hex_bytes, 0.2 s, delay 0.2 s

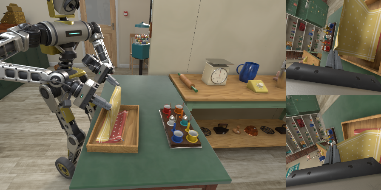R -128 342 542, 84 55 1, -55 84 1, 1. L -129 351 781, 78 51 -37, -55 84 0, 2. Base. Camera 543, 2 46 89, 100 -4 0

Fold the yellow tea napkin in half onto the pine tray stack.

8067FF8A97CD80F810FF67BF7F689E7BA7FF7D9FFF800800800
